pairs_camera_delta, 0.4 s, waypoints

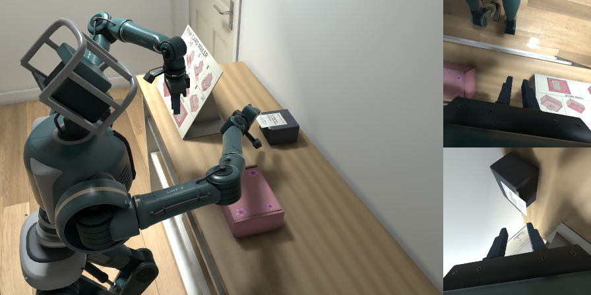R 110 -109 1529, 36 -25 90, -52 75 42, 40. L -149 -127 1411, -4 78 62, -30 -60 74, 20. Base. Camera 989, 4 -78 -62

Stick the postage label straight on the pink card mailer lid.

R: position x=+7 y=+18 z=+36 grip=-5 | L: position x=+0 y=+0 z=+0 | base forward=+0 left=+0 turn_left=+0.0
